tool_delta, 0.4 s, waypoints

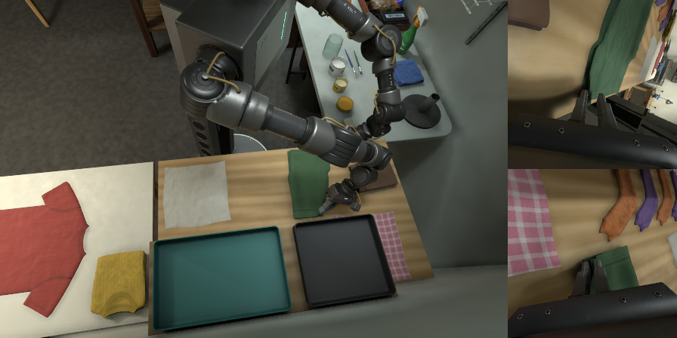R 318 995 248, -47 79 -39, -86 -52 -1, 9. L 372 1000 514, -73 66 -18, -67 -74 -4, 18. Base. Camera 1831, 4 92 38, 100 -5 0

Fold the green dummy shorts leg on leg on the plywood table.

R501490487505500501509 L502494480510500500500 B500500500
